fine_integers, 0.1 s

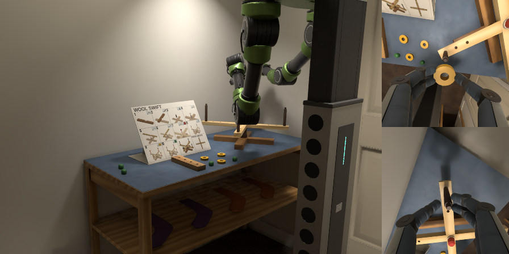R 718 -489 1017, -4 -2 -100, -84 -54 4, 19, tips 0 -17 146, 12 19 147, -12 19 147. L 433 -102 1066, 0 0 -100, 5 -100 0, 34, tips 0 26 145, 12 -26 146, -12 -25 147. Base. Camera -791 1313 1351, 74 -64 -21, -65 -76 0
71766,-48941,101735,27292,-14873,-360,1917,0,-1740,14568,1152,1898,14690,-1152,1874,14665,43327,-10168,106589,-31358,-744,29,3426,0,2589,14544,1151,-2565,14635,-1152,-2529,14661,0,0,0

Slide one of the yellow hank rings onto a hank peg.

71797,-48846,105603,27287,-14876,-385,5942,0,-4072,14572,1152,4138,14696,-1151,4113,14671,43312,-10151,106601,-31363,-743,25,1966,0,1597,14293,1152,-1764,14435,-1151,-1694,14464,-2,-14,-3
